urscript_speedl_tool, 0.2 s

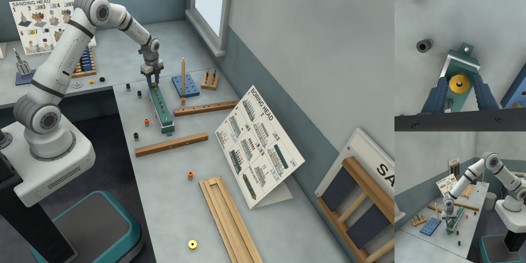R -187 926 1189, 0 100 -1, 69 1 73, 37. Base. Camera 1019, 3 73 68, 100 -4 0

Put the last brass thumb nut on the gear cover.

speedl(in_tool([-0.030, -0.019, -0.104, 0.00, 0.00, 0.00]), a=5)
rq_move(154)
set_base([0.000, 0.000, 0.00])
